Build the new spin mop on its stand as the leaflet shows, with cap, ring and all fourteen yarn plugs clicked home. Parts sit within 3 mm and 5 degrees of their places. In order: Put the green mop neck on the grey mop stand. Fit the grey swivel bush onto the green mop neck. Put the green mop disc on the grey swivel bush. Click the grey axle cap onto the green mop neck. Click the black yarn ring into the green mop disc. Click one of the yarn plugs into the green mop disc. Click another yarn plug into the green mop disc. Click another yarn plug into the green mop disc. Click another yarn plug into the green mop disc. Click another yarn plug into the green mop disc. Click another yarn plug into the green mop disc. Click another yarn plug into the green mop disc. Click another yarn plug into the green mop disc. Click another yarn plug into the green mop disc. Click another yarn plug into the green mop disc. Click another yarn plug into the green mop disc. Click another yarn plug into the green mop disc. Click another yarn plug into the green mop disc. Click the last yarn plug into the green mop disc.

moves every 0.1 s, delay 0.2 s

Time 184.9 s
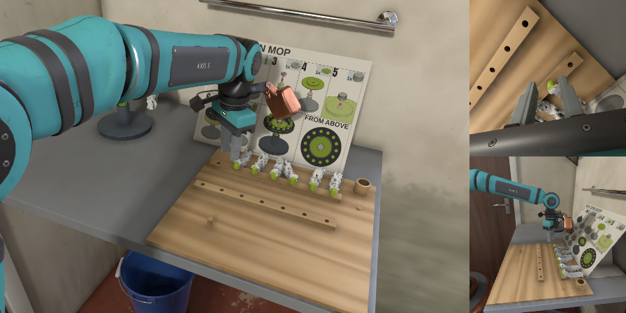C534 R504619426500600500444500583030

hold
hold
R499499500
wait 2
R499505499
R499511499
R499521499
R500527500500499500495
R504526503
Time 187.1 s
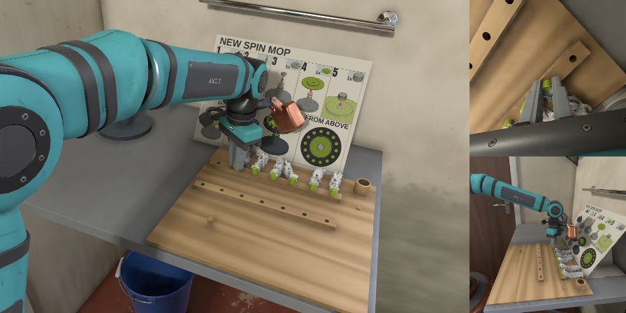C534 R508630430500600500444500583013

R499490499
R499479499500501500500
R499464499500506500500
R499451500500512500500
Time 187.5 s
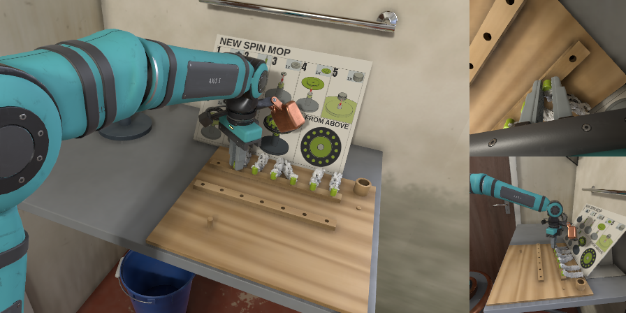C534 R508629430500600500444500583013

R498442501500519500500
R496440502499523500500
R490445505499526500500
R482452509499526500500
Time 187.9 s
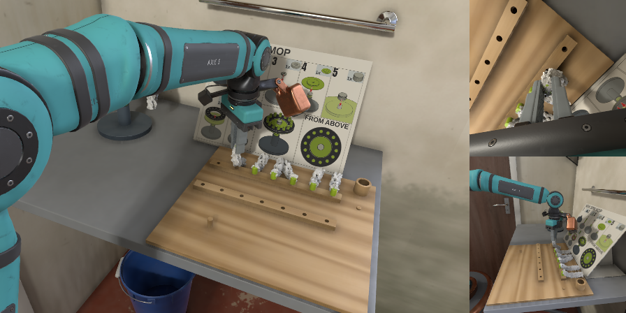C534 R508615430500600501455499589013

R472462515500527500500
R464471519500527500500
R456480524500527500500
R450486527500527500500
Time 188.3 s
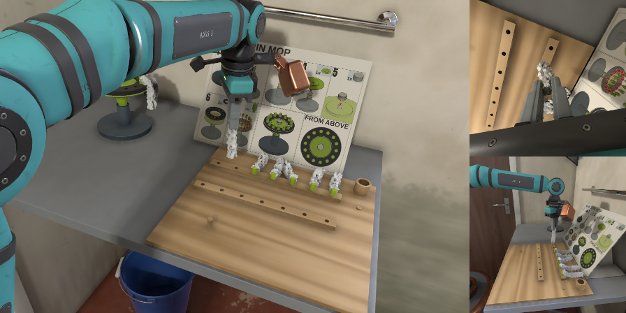C534 R503601433500600500481500598013

R445490529500527500500
R443492531500527500500
R442494531500527500500
R442494532500526501500
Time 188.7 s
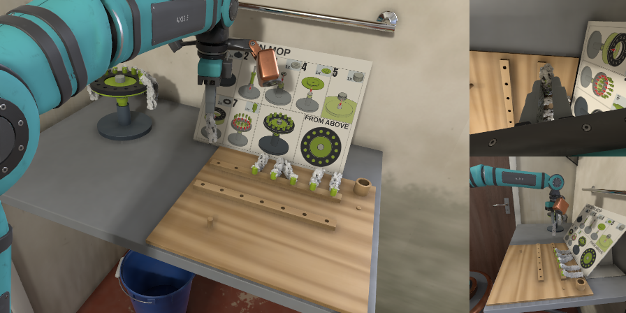C534 R489597441500600500510500600013

R441494532500526501500
R440494533500526501500
R442495533500523501500
R445496532500519501500
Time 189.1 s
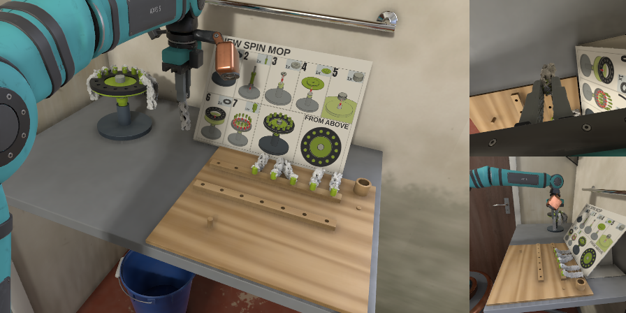C534 R471595451500600500537500593013

R451496529500513500500
R455497527500509500500
R457498526501506500500
R460498526
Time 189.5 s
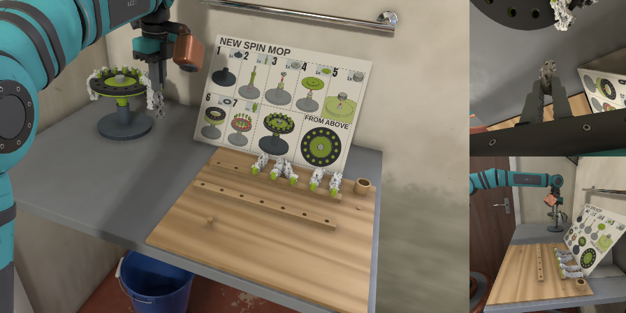C534 R455594461500600499554500584013

R464499523
R471498519
R481499512500500501500
hold
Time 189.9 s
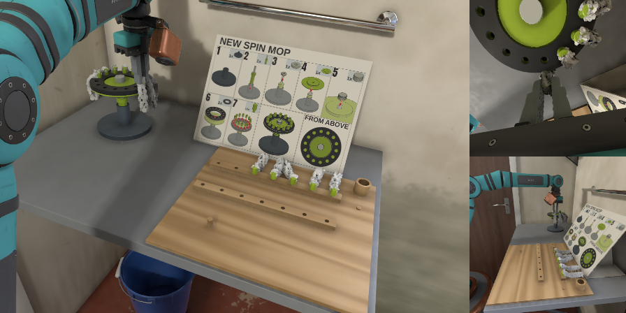C534 R443594469501600500558500582013

hold
hold
hold
hold
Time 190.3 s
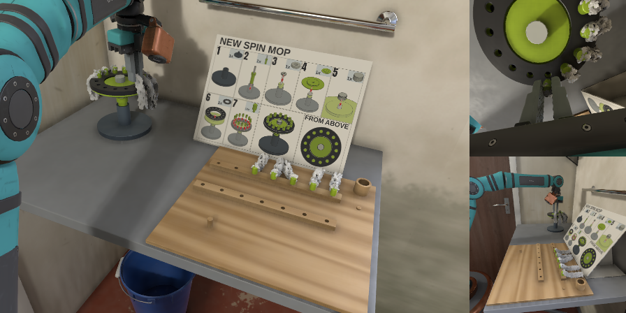C534 R440594472500600500558500582013

hold
hold
R502498498
hold
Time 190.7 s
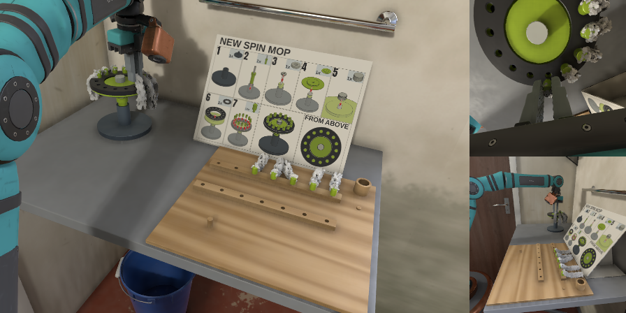C534 R440594472500600500558500582013

hold
hold
R500499499
hold
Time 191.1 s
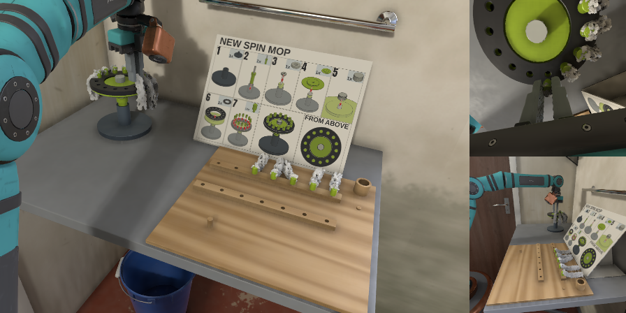C534 R440594472500600500558500582013

hold
hold
hold
hold
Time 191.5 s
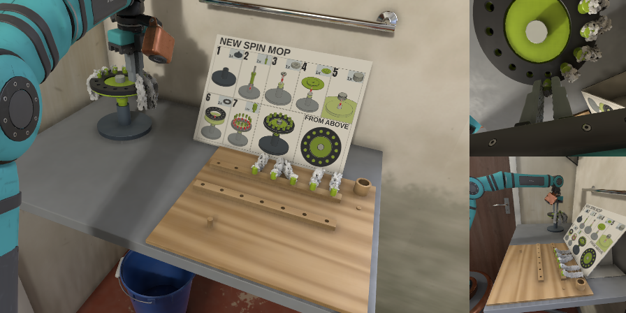C534 R440594472500600500558500582013

hold
hold
R499501501501500501500
R498504503502500502500
R498506503
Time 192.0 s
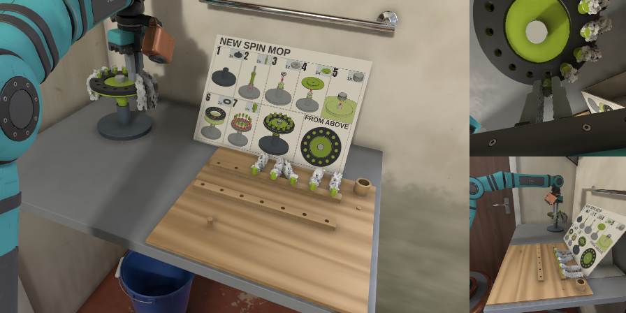C534 R440594472500600500558500582013

R499508502
R500509500501500501500
R500510499501500501500
R501510498502500503500
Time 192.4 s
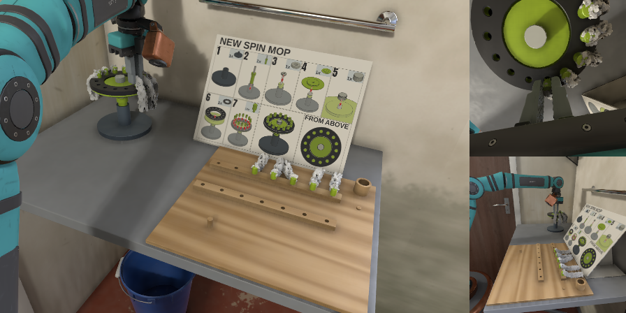C534 R439597473498600501558500582013

R502509498503500504500
R503510497503500504500
R503512498503500504500
R502512499
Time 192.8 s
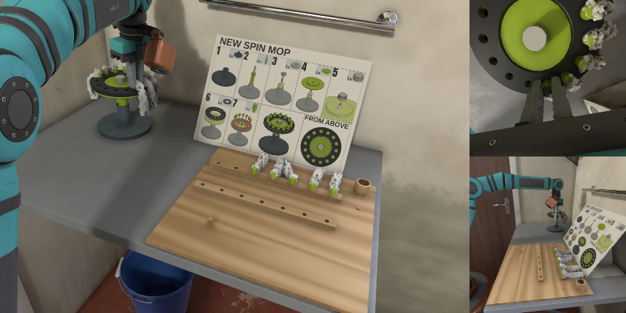C534 R439599472495600503558500582013

hold
hold
R501509500
hold
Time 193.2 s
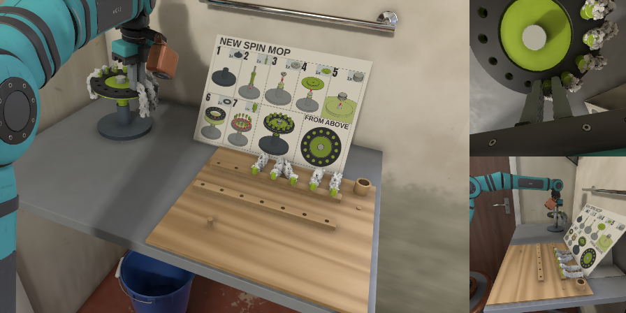C534 R440600472493600506558500582013

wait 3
R500503501498500498500
R499498502497498496500
R500496505497493495500
R501495507498488496500
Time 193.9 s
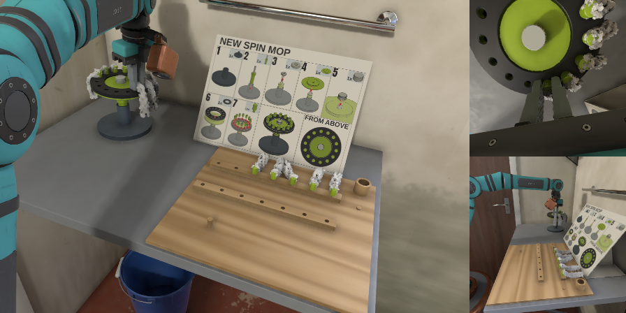C534 R440600472493600505557500582013

R503495509499482497500
R504496510499479498500
R504497511500477499500
R504498510500478500500
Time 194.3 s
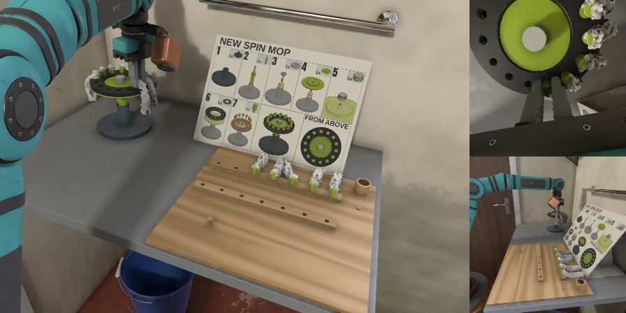C534 R440599475497600501547500588013

R503498508501481500500
R502498506501486500500
R502498504501491500500
R501498502500495500510
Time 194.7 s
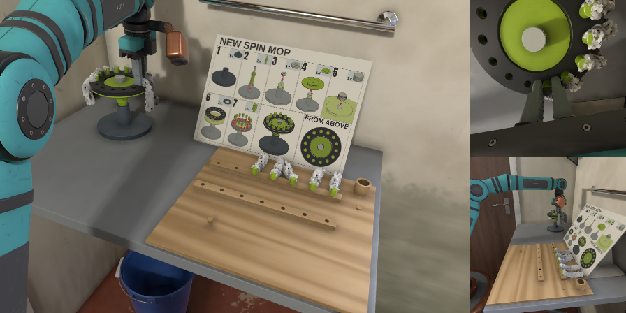C534 R441599478497600500526500597013

R501498500500498501504
hold
hold
R501497499
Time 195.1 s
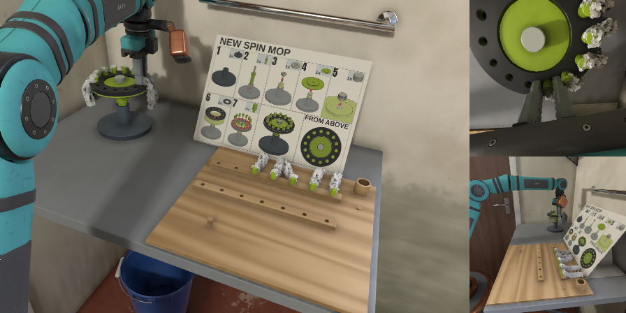C534 R441599479497600500520500598017

R500490499
R502482498
R512475491500497499500
R525474481500493498500
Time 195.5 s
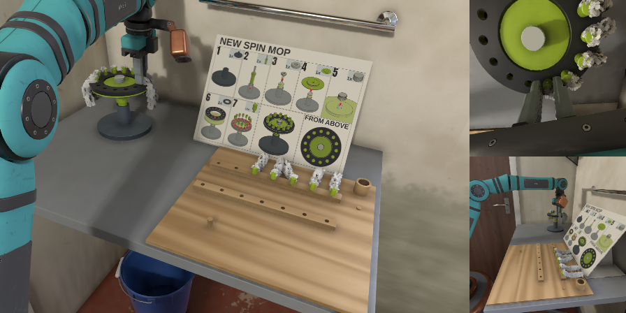C534 R442598479497600500520500598017

R541481471500488498500
R552490462500485498500
R558501457500483498500
R560509455500482498500
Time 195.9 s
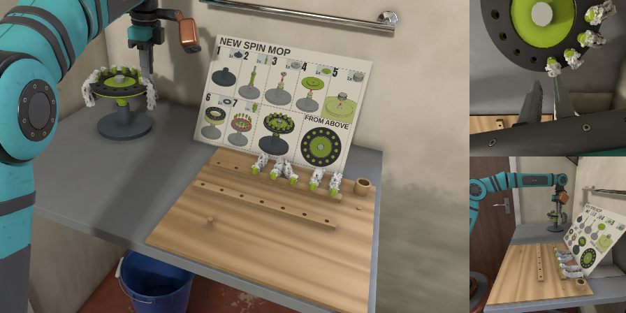C534 R449592474498600500513500599017

R560514454500481499500
R559517454500481499500
R559517453500482499500
R559518453500482499505
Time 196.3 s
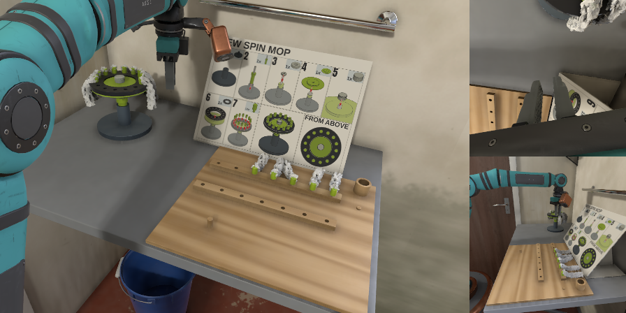C534 R466594461499600500494500600017

R559518453500482499500
R559518454500482500500
R558518454500482500500
R558518454500482500503
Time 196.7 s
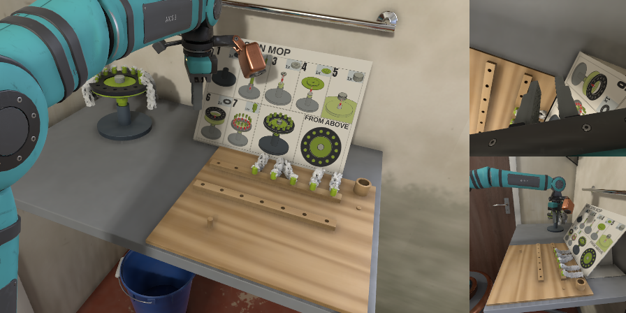C534 R484600447500600500475500597022

R558518454500481499500
R557520455500482499505
R551526459500484499500
R542532466500487499500
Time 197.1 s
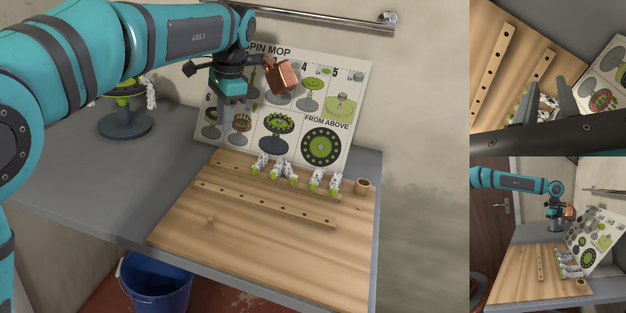C534 R502606433499600500457500590030

R528533476500491499500
R516530486
R506520493
hold
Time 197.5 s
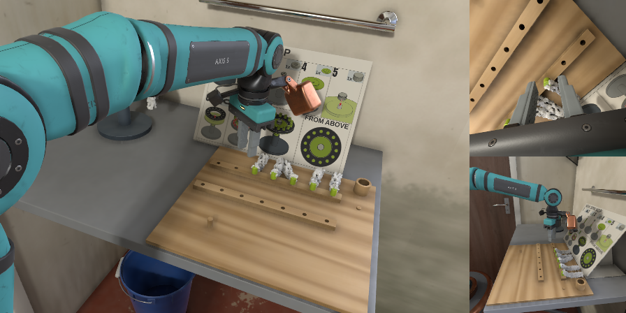C534 R514615423500600500445500583030

hold
hold
hold
hold
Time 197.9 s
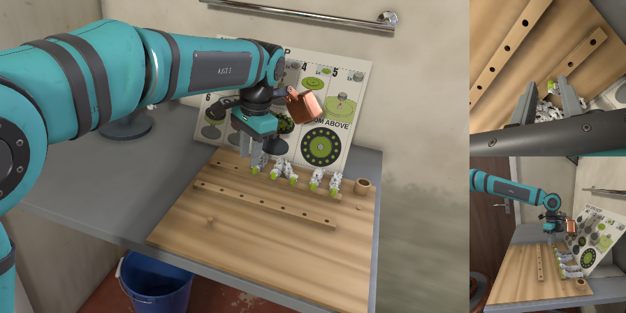C534 R515619422500600500444500583030

hold
hold
R498498500
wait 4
R499505500
R499512500
R499522500
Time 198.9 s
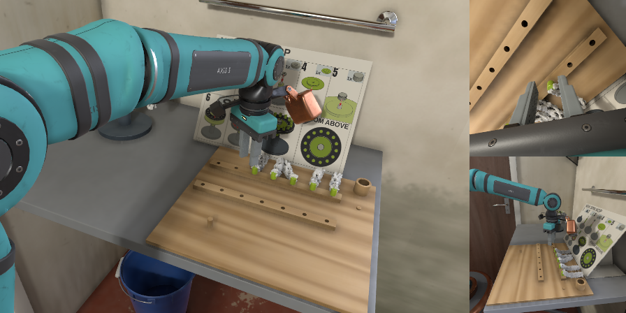C534 R515619422500600500444500583030

R500527500500500500495
R504525503
R509519505500500500495
R512511508
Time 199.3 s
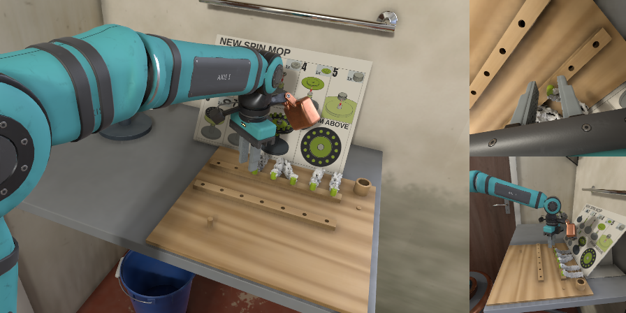C534 R515624422500600500444500583025

R513505509
R509502507
hold
hold
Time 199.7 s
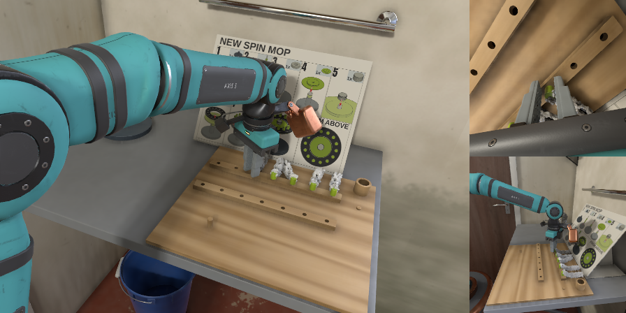C534 R518630424500600500444500583020

R500498500
R500498499501500500480
hold
hold
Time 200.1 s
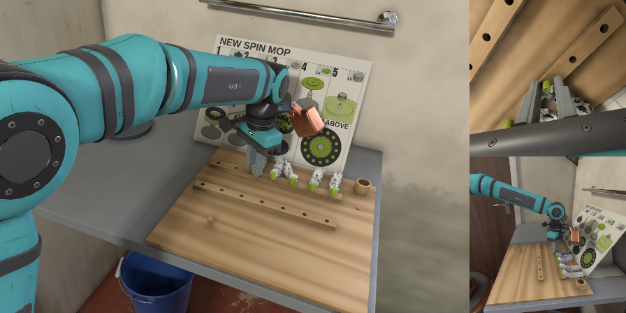C534 R519630426500600500444500583020

hold
R499497500
R499490500
R499479500500501500500
R499462499500506500500
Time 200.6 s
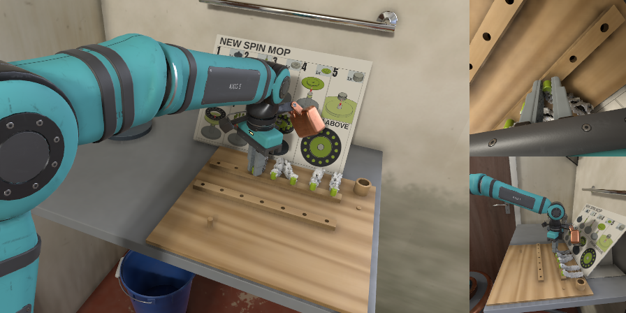C534 R520630425500600500444500583013

R499446499500512500500
R496437500500519500500
R492434503499523500500
R483442508499526500500
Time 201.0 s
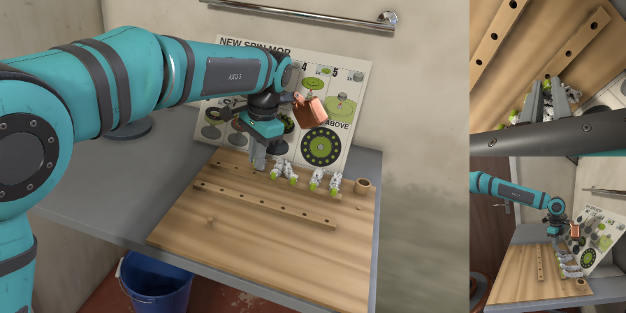C534 R520622426500600500448500585013

R472452514499527500500
R460465520500527500500
R450475525500527500500
R442484529500527500500
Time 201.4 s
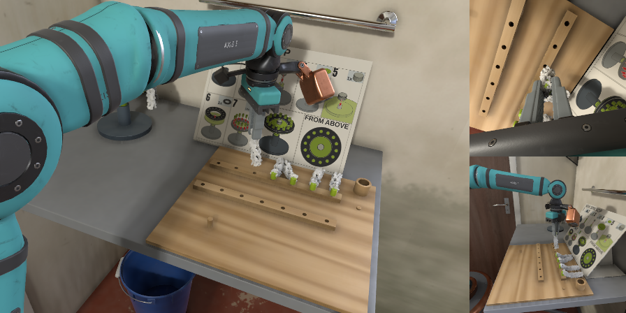C534 R516604427500600500471500596013

R437489532500527500500
R434493534500527500500
R433494535500527501500
R432495535500527501500
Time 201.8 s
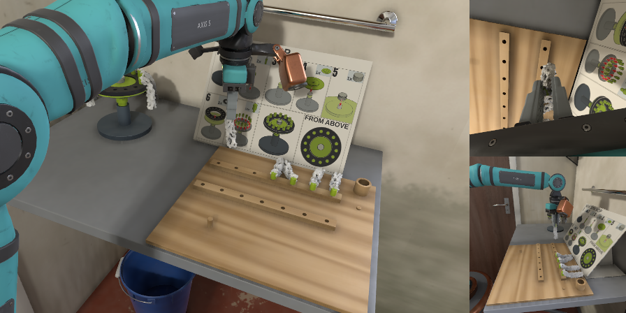C534 R501597436501600500499500600013

R432494535500527501500
R431494534500527501500
R432494535500526501500
R436495534500523501500
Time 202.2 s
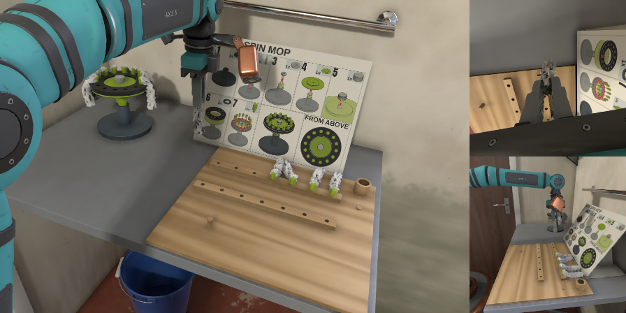C534 R481596447500600500527500596013

R441496533500518500500
R447497530501513500500
R452498528501509500500
R456498526
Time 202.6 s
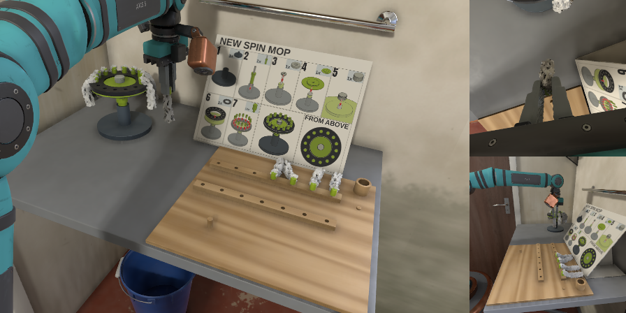C534 R461595458500600499551500586013

R460498526500503501500
R464499523
R471499519
R480499512
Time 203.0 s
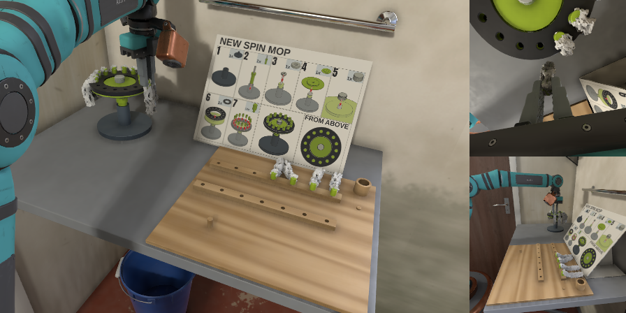C534 R447594466501600500557500582013

hold
hold
hold
hold
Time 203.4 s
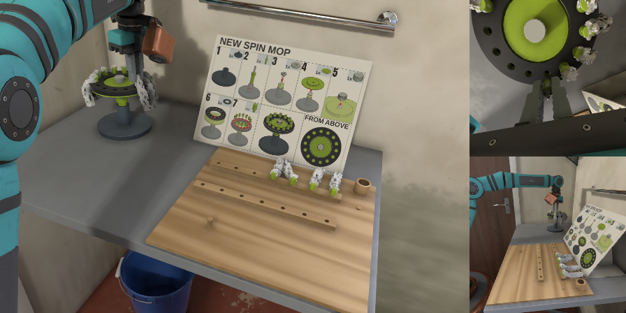C534 R440595472500600499558500582013

hold
hold
hold
R502498498
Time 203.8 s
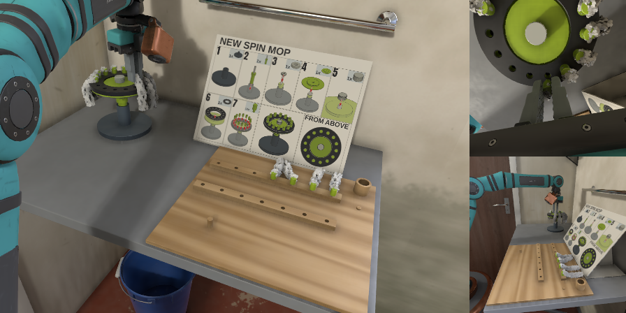C534 R440594472500600500558500582013

hold
hold
hold
hold
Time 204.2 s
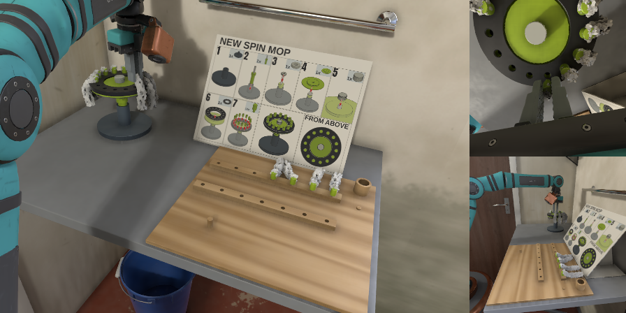C534 R440594472500600500558500582013

hold
hold
R499502501501500501500
R497505502502500502500
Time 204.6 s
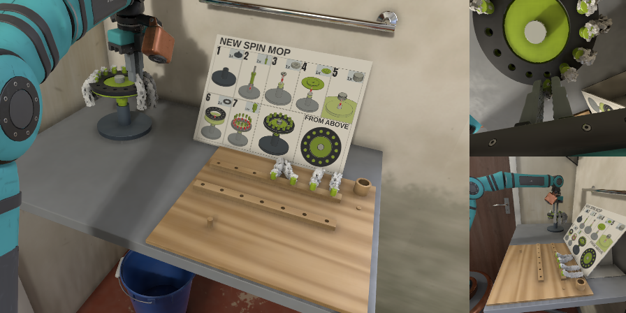C534 R440594472500600500558500582013

R497508502
R498508501
R500509500
R500510499
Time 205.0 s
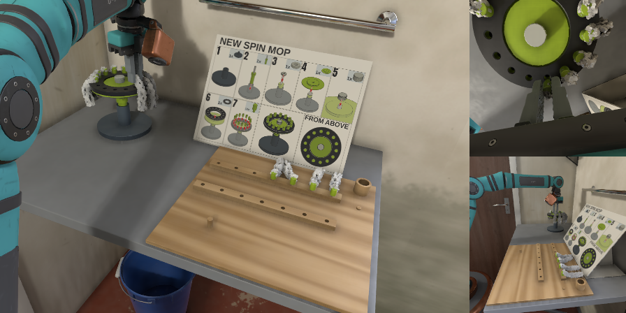C534 R439596472499600501558500582013

R502510498501500502500
R502510497503500503500
R503510497503500504500
R502512497503500504500
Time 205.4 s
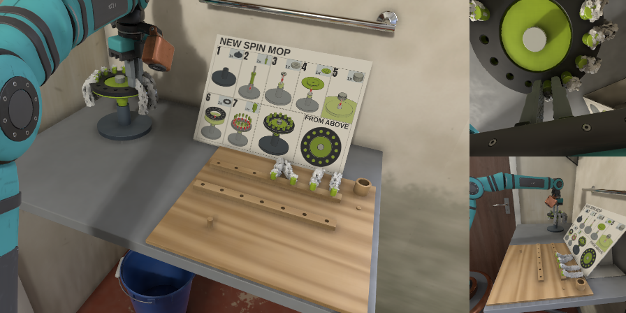C534 R439599473498600501558500582013

R502512499
hold
hold
hold
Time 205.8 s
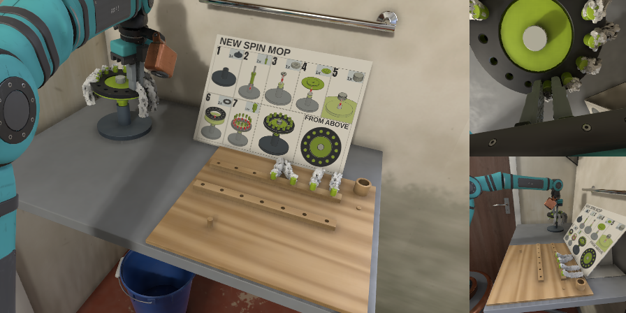C534 R440600472494600505558499582013

hold
hold
hold
hold
